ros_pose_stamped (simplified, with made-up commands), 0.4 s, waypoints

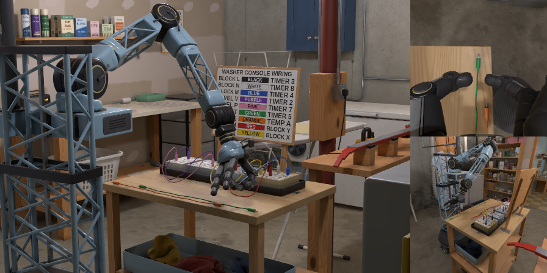R 402 -425 74, -17 -46 -87, -98 20 8, 20, tips 0 -23 158, 30 124 157, 0 21 160, -30 125 157. Base. Camera -1437 -1426 607, 83 53 -16, 53 -85 -1
pose: {position: {x: 0.4023, y: -0.4254, z: 0.0736}, orientation: {x: 0.618, y: -0.744, z: 0.126, w: 0.221}}
gripper: {position: 0.0203}
thumb: {thumb_x: 0.0000, thumb_y: -0.0227, thumb_z: 0.1579}
index: {index_x: 0.0303, index_y: 0.1244, index_z: 0.1569}
middle: {middle_x: 0.0000, middle_y: 0.0209, middle_z: 0.1600}
ring: {ring_x: -0.0303, ring_y: 0.1249, ring_z: 0.1566}
base: {forward: 0.0000, left: 0.0000, turn_left: 0.000}

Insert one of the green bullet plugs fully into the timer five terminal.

pose: {position: {x: 0.3927, y: -0.4563, z: 0.0158}, orientation: {x: 0.610, y: -0.643, z: 0.255, w: 0.388}}
gripper: {position: 0.0206}
thumb: {thumb_x: 0.0000, thumb_y: -0.0234, thumb_z: 0.1583}
index: {index_x: 0.0303, index_y: 0.1244, index_z: 0.1568}
middle: {middle_x: 0.0000, middle_y: 0.0216, middle_z: 0.1603}
ring: {ring_x: -0.0303, ring_y: 0.1248, ring_z: 0.1567}
